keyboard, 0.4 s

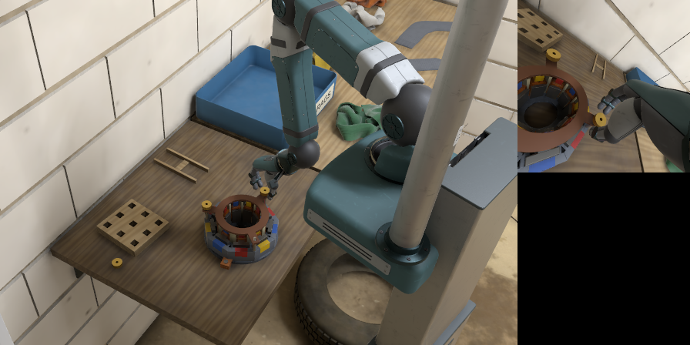R 68 1111 1117, 0 100 0, -61 0 79, 36, tips 15 21 124, 24 72 125, 7 72 125. Base. Camera 1214, 3 68 73, 100 -5 0

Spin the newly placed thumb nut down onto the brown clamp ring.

> a26 w23 q1 x1 thumb 0 1 0
